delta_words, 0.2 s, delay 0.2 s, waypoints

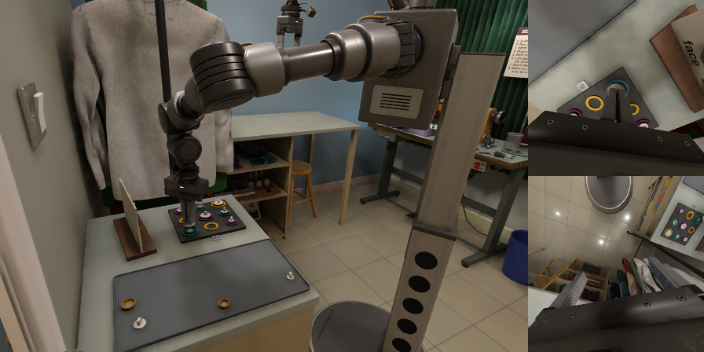R 88 16 1169, 0 100 0, -52 0 -86, 110. L -195 442 741, 0 100 0, -94 0 35, 4. Base. Camera 504, 1 38 92, 100 -3 0

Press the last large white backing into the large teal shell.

R right 0 L left 2 down 5 away 12 tipaway 0 close 4 B500500500
